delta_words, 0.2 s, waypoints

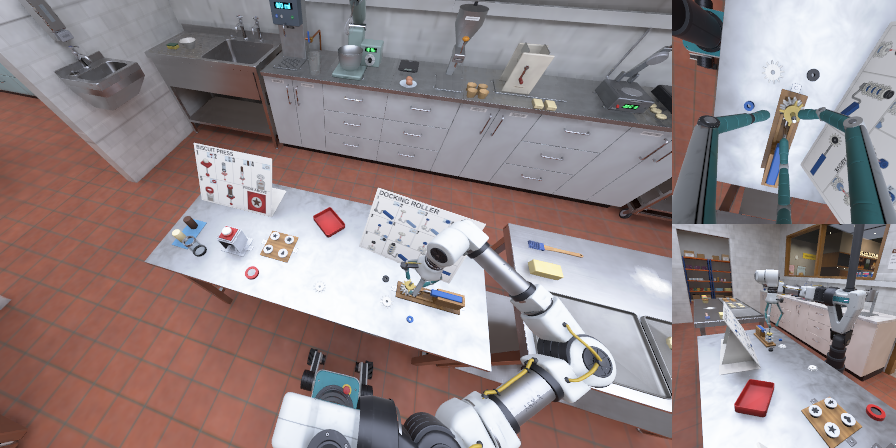R 286 813 272, 0 100 -1, 51 1 86, 50, tips 0 -31 199, 27 15 200, -27 15 200. Camera 953, 0 83 55, 100 1 0

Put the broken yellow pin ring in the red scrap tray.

R down 16 away 17 tipaway 0 close 1t500500500i500500500m500500500
